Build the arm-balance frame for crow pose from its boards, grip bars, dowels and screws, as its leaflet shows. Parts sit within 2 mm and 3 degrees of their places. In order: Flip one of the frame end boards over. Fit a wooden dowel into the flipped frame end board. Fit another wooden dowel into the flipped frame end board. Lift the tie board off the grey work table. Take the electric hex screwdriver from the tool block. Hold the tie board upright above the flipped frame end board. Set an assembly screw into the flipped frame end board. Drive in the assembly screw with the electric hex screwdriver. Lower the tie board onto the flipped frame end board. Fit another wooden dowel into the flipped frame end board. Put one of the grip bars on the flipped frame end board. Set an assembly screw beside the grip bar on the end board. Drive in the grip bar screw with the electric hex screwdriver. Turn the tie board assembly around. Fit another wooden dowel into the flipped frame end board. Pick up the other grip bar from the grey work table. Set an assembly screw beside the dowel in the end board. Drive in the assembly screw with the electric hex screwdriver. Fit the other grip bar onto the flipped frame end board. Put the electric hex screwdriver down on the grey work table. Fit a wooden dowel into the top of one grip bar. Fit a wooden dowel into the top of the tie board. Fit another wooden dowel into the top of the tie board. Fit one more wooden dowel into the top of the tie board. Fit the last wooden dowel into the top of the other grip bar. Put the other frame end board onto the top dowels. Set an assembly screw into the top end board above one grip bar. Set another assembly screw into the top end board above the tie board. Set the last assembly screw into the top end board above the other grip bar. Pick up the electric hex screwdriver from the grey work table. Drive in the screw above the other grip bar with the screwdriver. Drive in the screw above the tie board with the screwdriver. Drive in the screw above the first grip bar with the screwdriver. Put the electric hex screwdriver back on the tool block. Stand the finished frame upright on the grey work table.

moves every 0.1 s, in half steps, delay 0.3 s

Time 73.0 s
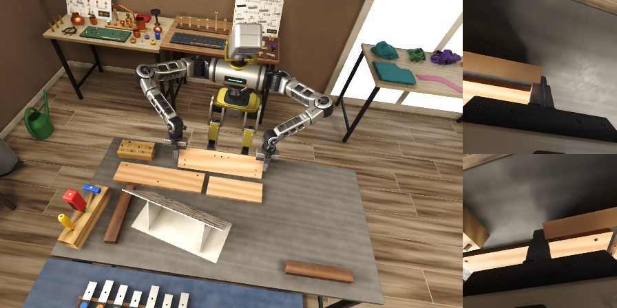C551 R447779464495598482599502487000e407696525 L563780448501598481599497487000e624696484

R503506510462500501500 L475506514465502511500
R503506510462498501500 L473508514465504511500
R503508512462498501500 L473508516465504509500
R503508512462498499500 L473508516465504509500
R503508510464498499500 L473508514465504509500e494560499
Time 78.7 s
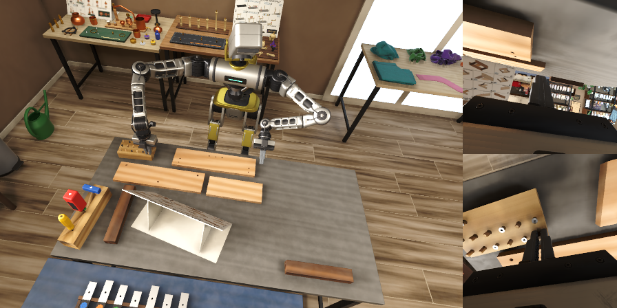C551 R409780469500600500599500486006e401701537 L560776455489550414599500487000e632720492

R502446502
R508446501
R532460501e504476498
R558480501e507480489
R582496501
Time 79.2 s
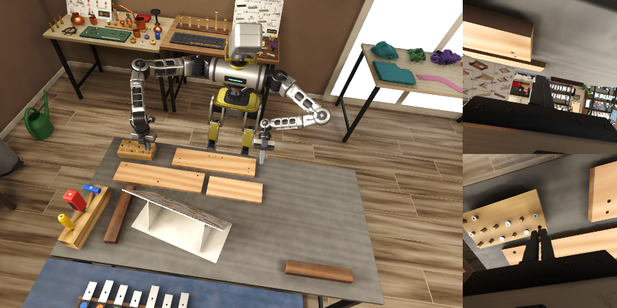C551 R410770469500600500599500486006e400698539 L560776455489550414599500487000e632720492

R597506502
R603508503
R603510503
R603510503e526490454
R601510503e532490449
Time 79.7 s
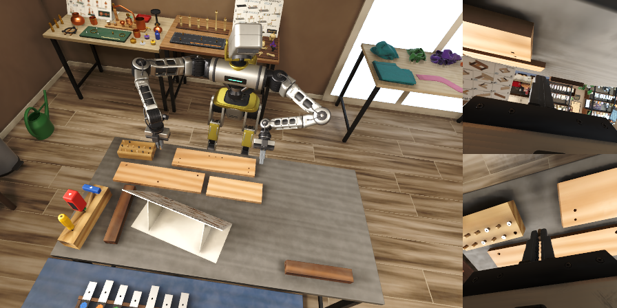C551 R430767470499600500599501486006e402695535 L560776455489550414599500487000e632720492

R601508503e537492447
R603508503e543494444
R602508501e549498441
R601510503e553498443
R601510503
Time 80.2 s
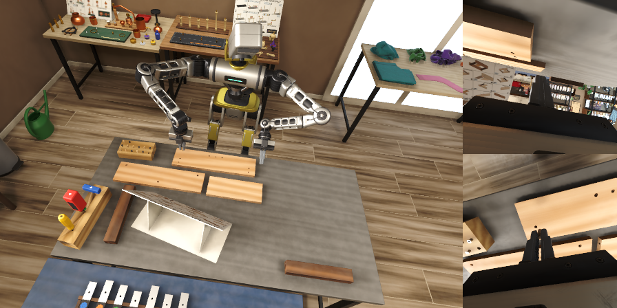C551 R457770470499600500599501486006e410693522 L560777455489550414599500487000e632720492

R603508503
R600508501
R600510501e574504451
R599512503e580506455
R591514502e573510463
